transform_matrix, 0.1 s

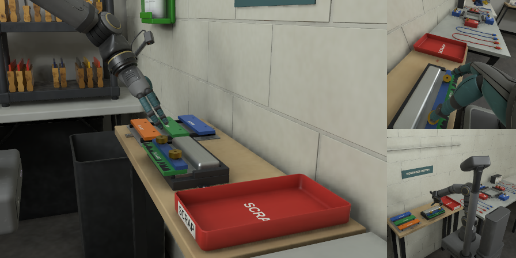R 478 -3 135, 55 10 -83, -16 -96 -22, 81, tips 13 -10 103, 20 89 104, 6 90 105. Base. Camera 245 -834 342, 34 90 -27, 94 -35 0
matrix: 0.819 -0.161 0.551 0.478 -0.256 -0.961 0.100 -0.003 0.513 -0.223 -0.829 0.135; gripper: 0.081; thumb: 0.013 -0.010 0.103; index: 0.020 0.089 0.104; middle: 0.006 0.090 0.105
base: 0.000 0.000 0.000

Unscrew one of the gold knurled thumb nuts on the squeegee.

matrix: 0.788 -0.222 0.574 0.480 -0.270 -0.963 -0.003 -0.028 0.554 -0.153 -0.819 0.140
